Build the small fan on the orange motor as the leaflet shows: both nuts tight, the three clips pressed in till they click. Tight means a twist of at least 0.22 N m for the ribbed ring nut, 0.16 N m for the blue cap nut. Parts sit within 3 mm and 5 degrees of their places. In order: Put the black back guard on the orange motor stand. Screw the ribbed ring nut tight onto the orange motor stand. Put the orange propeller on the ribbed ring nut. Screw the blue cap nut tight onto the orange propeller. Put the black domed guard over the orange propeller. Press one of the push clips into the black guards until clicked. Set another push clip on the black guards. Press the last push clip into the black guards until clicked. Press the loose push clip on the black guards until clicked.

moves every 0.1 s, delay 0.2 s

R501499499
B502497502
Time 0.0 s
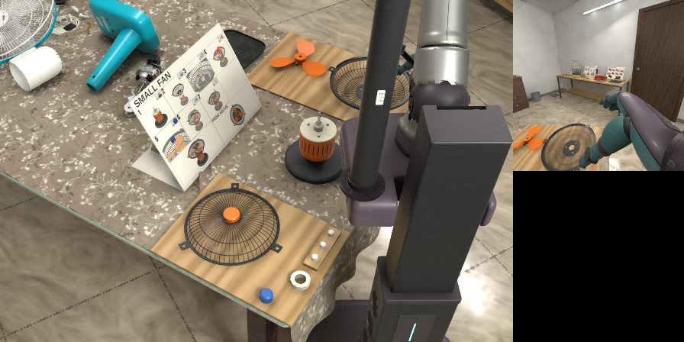C547 R599760592474567569569463563096t515488623i521606624m504606625r487607622l472604602e596654558

B506490507
R501500499 B512480515
B518470522
B523462529
B528455534
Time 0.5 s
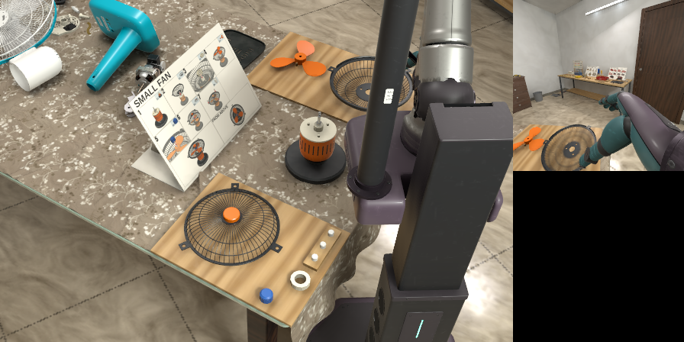C547 R601760596472567568566462565096t515488623i521606624m504606625r487607622l472604602e598654561

B532450538
B534447541
B535445543
B535444543
B535446541
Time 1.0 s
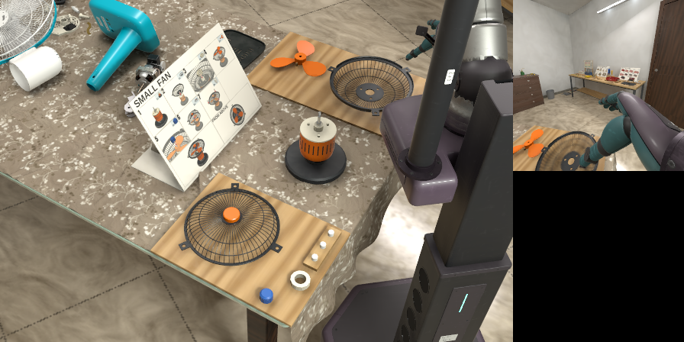C547 R611760613462567564557463573096t515488623i521606624m504606625r487607622l472604602e612654577

B532450538
B529455535
B524461530
B519469524
B513478517
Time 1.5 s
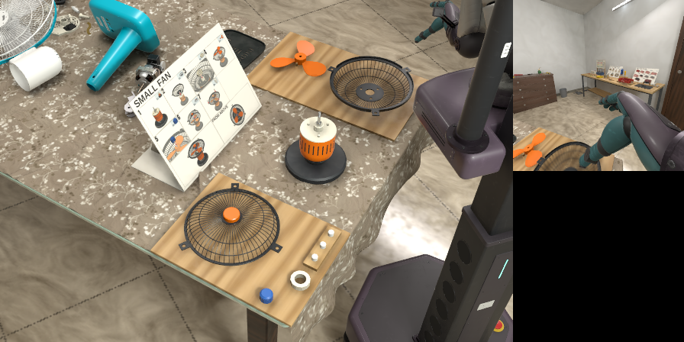C547 R618760633453567557546463581096t515488623i521606624m504606625r487607622l472604602e624654598

B507488509
hold
hold
hold
hold
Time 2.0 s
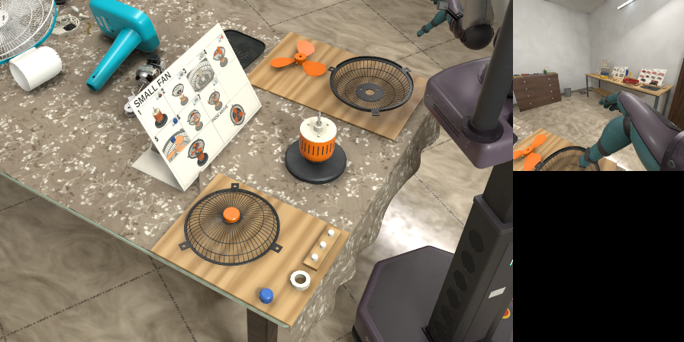C547 R620760639451567555542463583096t515488623i521606624m504606625r487607622l472604602e628654606

hold
hold
hold
hold
R501503499e500504500
R501511500e500511500
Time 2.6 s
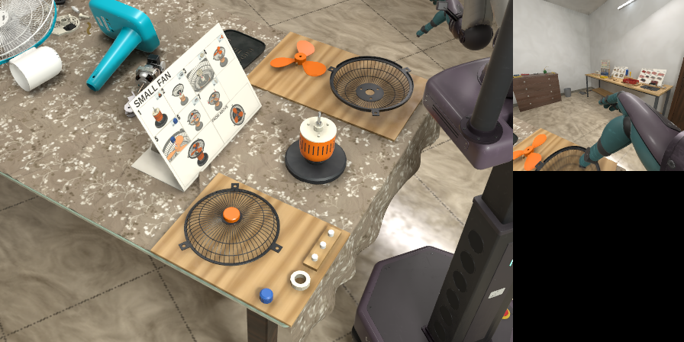C547 R619760639451567556542463583096t515488623i521606624m504606625r487607622l472604602e628654606

R501520500e500521501
R501527499e499529504
R501529499e499531505
R501528499e499529504
R501526499e499527502
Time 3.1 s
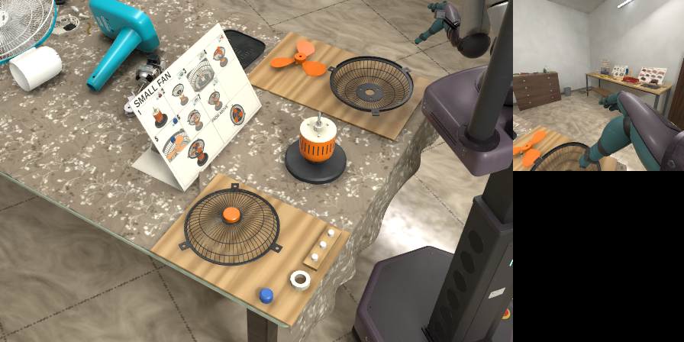C547 R619768639451567555542463583096t515488623i521606624m504606625r487607622l472604602e628660607

R501524499e500525500
R501523499e500523499
R501518499e502517494
R501511499e502509492
hold
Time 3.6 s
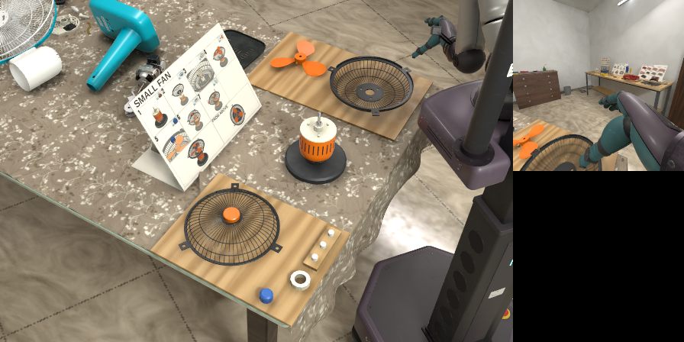C547 R619780639451567556542463583096t515488623i521606624m504606625r487607622l472604602e628673608

hold
hold
hold
hold
R500501497498504502500t500504501i500496501m500495500r500495500l500497502
R499502495496508504500t500512501i500488501m500488500r500488500l500491505
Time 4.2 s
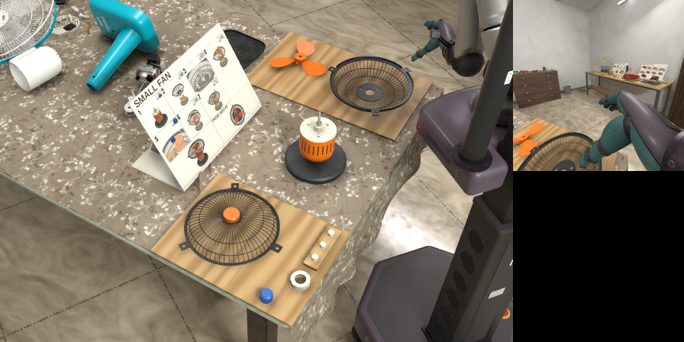C547 R619782639451567556542463583096t515488623i521606624m504606625r487607622l472604602e628675606

R498504494493513506500t500510501i500486501m500488500r500488500
R498505493491516508500t500512500i500489500m500488500r500488500l501491504
R498507493490518509500t500512500i500489500m500488500r500488500l501490503
R498507492490518510500t500512500i500489500m500488500r500488500l500490502
R498507492490518510500t500512500i500489500m500488500r500488500l500487501
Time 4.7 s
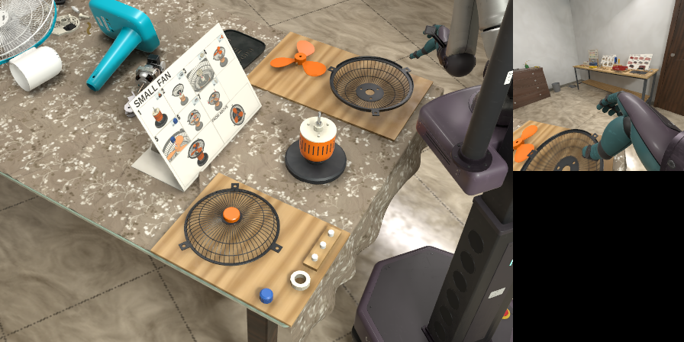C547 R619783637455568557558474577073t515502624i521590626m504591625r488591622l472593608e627673604

R498507492491518510500t500511500i500489500m500488500r500488500l500488500
R498507492491518510500t500510500i500495500m500493500r500495500l500490500
R498508493491518511500t500502500i500494500m500495500r500495500l500496500
R499508493491518512500t500503500m500497500r500497500l500498500
R499508492491517512500t500501500i500498500m500499500
